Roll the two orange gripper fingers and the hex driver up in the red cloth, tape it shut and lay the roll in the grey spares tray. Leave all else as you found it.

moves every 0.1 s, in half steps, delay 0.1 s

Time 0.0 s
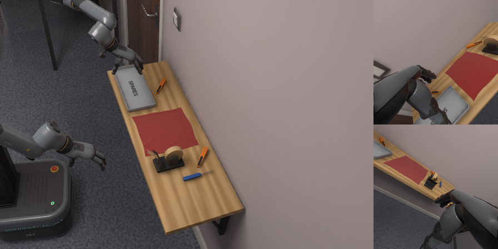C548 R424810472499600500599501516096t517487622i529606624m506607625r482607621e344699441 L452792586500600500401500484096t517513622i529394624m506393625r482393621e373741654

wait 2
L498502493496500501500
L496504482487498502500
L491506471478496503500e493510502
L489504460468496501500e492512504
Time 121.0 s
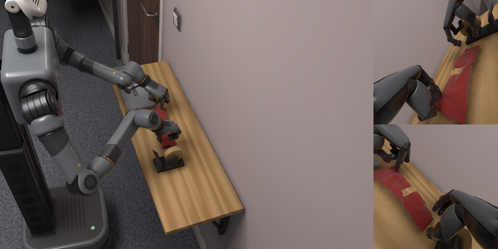C548 R500836527500600500586500550042t517518624i526576624m506576624r487541567e428796441 L493838580526597501409524534000t523456581i523453624m506456575r487460567e375802620

L495484496496470516500
L497484497498470516500
L496484499498468516500
L496484499496468516500
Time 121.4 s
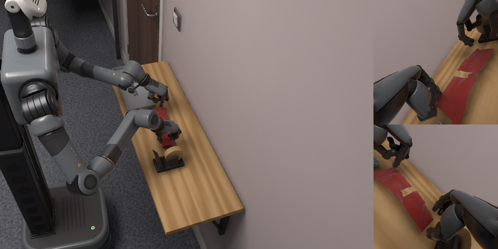C548 R500835527500600500587500550042t517518624i526576624m506576624r487541567e428796441 L491834579514599502402513512000t523456581i523453624m506456575r487460567e378805612

L494486498496470516500
L497488497497476514500
L499492497498484510500
L498496499501492504500
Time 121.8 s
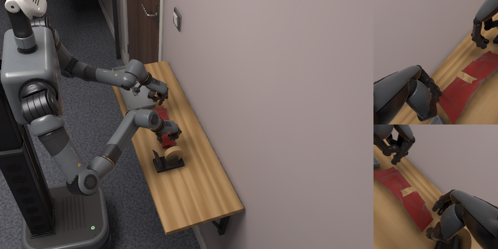C548 R500835527500600500587500550042t517518624i526576624m506576624r487541567e428796441 L490831579502600501401502490000t523456581i523453624m506456575r487460567e383807606

L498498499
L498498499500500500500
hold
R501500504499502502500
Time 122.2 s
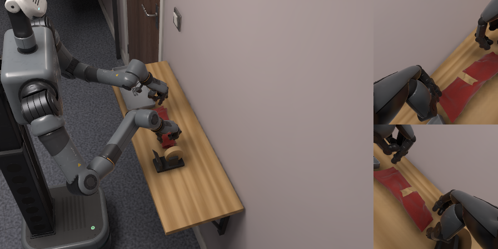C548 R500835527500600500587500550042t517518624i526576624m506576624r487541567e428796441 L490831579500600501401500486000t523456581i523453624m506456575r487460567e384807605

R501502528498506506500 L500502506500506500500
R502502554497508509500 L497500514500512500500
R502502575493512514500 L494500523500516500500
R500502587492514516500 L493500525500518500500
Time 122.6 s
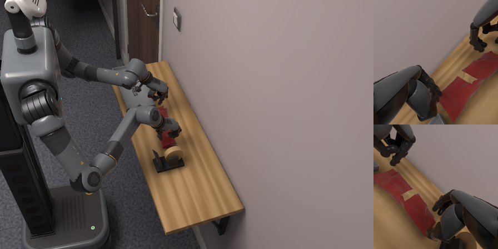C548 R500836533496600499588504547042t517518624i526576624m506576624r487541567e431797447 L489831580500600501400500490000t523456581i523453624m506456575r487460567e383807606

R501500592492516516500 L494500521500518500500
R500504587492516516500 L495498515500514500500
R500514570493512512500
R501526551497508509500 L499500502
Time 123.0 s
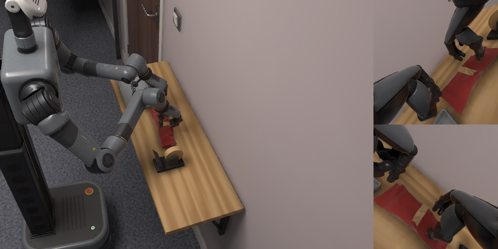C548 R500836552483598494592518536042t517518624i526576624m506576624r487541567e440797468 L488831584500600501400500503000t523456581i523453624m506456575r487459567e381805611

R501530526
R502530507500502500500
R501526498
R498518499
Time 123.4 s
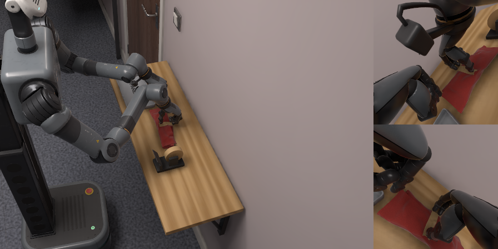C548 R500842559479597492592523532042t517517624i526576624m506576624r487541567e441796476 L488831585500600501400500503000t523456581i523453624m506456575r487460567e381805612

hold
R500504500
hold
hold
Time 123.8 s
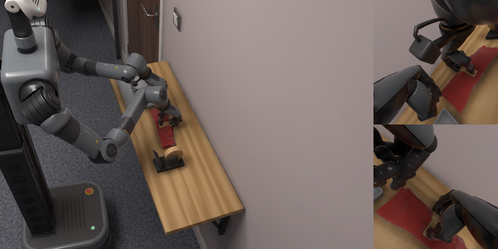C548 R500845558479597493592522532042t517517624i526576624m506576624r487541567e440797476 L488831585500600501400500503000t523456581i523453624m506456575r487460567e381805612

hold
R500502500t500503499i500498500m500498500
Rt500504499i500499500m500499500r500500499
R498504499t500506499i500498500m500498500r500500497
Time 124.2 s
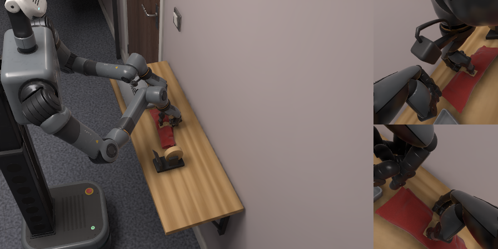C548 R500845558479597493592522532041t517518623i526575624m506576624r487541567e440797476 L488831585500600501400500503000t523456581i523453624m506456575r487460567e381805612

hold
Rm500498500r500500497
Rt500504500i500499500r500500497
Rr500500497
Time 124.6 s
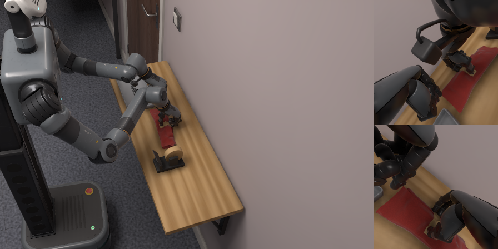C548 R500845558479597493592522532037t517521623i526574624m506574624r487541563e440797476 L488831584500600501400500503000t523456581i523453624m506456575r487460567e381805612

Rt501504500i500499500m500498500r500500497
Rt501505500i500498500r500501498
Lt500500508i501491503m500500504
Rm500498499 Lt498508528i502478505m500495522
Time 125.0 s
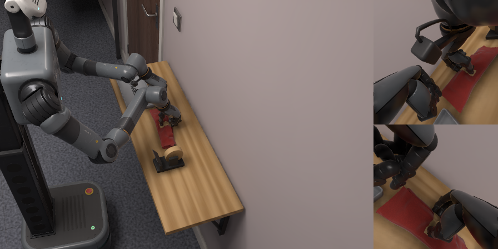C548 R500845558479597493592522532035t517522623i526573624m506574625r487541560e440797476 L488831584500600501400500503000t523456581i523453624m506456575r487460567e381805612

Rt500505499i500498500m500497499 Lt495532541i504459503m500471543
Lt494550532i505453497m500446542
Lt496547513m500449524
Li502478495m500464506
